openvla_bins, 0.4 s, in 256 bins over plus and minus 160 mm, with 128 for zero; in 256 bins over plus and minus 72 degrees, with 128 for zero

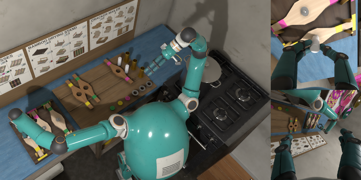R 76 -114 1246, -71 58 41, -20 39 -90, 126, tips 0 -75 146, 12 74 147, -12 74 147. L -649 250 1510, -13 51 85, 26 84 -47, 18, tips 0 17 145, 12 -18 146, -12 -18 146. Base. Camera 1600, 13 -54 -83

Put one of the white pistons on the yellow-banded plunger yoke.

128 128 128 128 128 128 255 128 128 128 128 128 128 128 128 128 127 127 128 116 176 203 6 128 128 128 128 128 128 128 128 128 128 128 128
